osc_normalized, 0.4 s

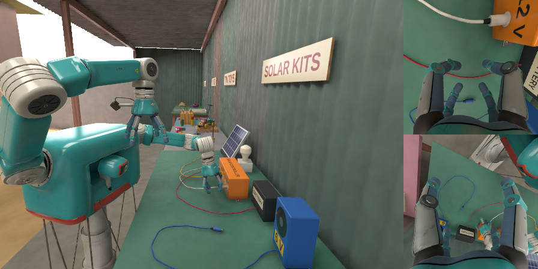R 333 -81 381, 0 0 -100, 0 100 0, 126, tips 0 -73 123, 72 0 123, 0 72 123, -72 0 123. L 498 210 89, 20 6 -98, 47 87 15, 55, tips 0 37 123, 31 0 123, 0 -31 123, -31 0 123. Base. Camera 705 -660 545, -29 93 -22, 95 30 2

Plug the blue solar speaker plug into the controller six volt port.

[0.002, 0.000, 0.000, 0.000, 0.000, 0.000, -1.00, 0.000, 0.000, 0.000, 0.000, 0.000, 0.000, 0.000, 0.000, 0.000, 0.000, 0.000, 0.000, 0.155, -0.560, -0.122, -0.009, 0.034, -0.153, 0.11, 0.000, -0.006, -0.001, 0.008, 0.000, 0.001, 0.000, -0.008, 0.001, -0.012, 0.000, -0.001, 0.000, 0.000, 0.000]
